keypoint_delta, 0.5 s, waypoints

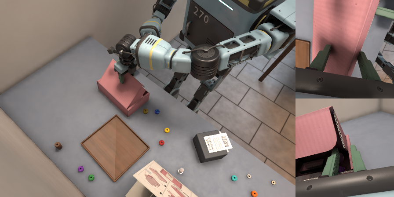R -92 881 709, -70 17 -69, -70 3 72, 25. L -32 826 610, 0 100 0, 70 0 71, 59. Base. Camera 976, 7 86 51, 100 -8 0

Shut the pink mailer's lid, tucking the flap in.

R533485533500499499500499499 L511510511483504483490492490 B500500500
